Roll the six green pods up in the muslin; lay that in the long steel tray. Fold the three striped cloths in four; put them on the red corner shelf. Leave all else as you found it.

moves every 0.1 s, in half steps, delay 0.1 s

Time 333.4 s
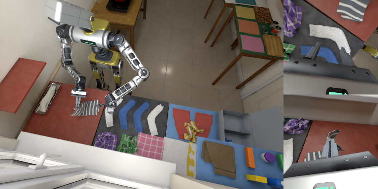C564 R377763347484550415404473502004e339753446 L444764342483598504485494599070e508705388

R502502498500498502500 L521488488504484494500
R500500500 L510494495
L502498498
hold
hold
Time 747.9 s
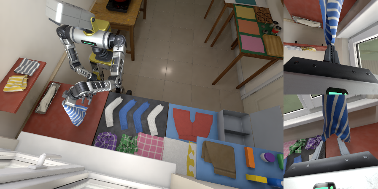C564 R398748347481531407402500520043e357756443 L387695327427567489500484401001e458708374

R524496496502514500500e519482460
Re483480459
Re467478462
Re467476462
R506500496502506498500e493478464
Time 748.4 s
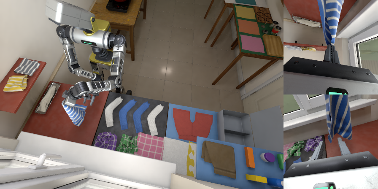C564 R402748346474532409404500528046e358751433 L387694327427567489500484401001e458708374

R517498489504518498500e540482471
R519500481504520500500e557482478
R504506472502516500500
R488512467500512500500
R483514465500510500500
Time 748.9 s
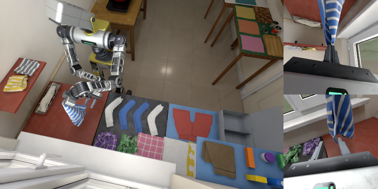C564 R404749341462534414409500541046e365745426 L387694327427567489500484401001e458708374

R486512469500508500500
R492508479500506500500
R493506488
hold
hold
